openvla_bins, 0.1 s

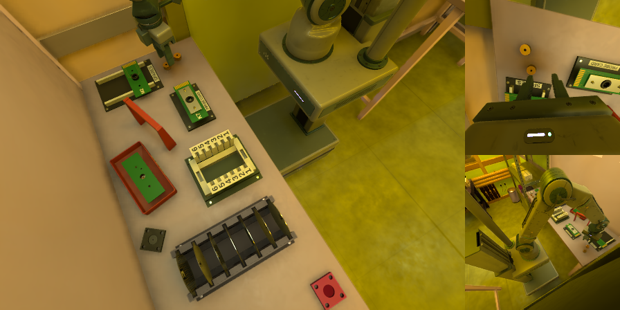R -208 -306 688, 4 36 93, 70 66 -28, 38. Base. Camera 1440, -4 -37 -93

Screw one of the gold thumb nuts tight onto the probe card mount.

125 125 136 128 134 142 88 128 128 128
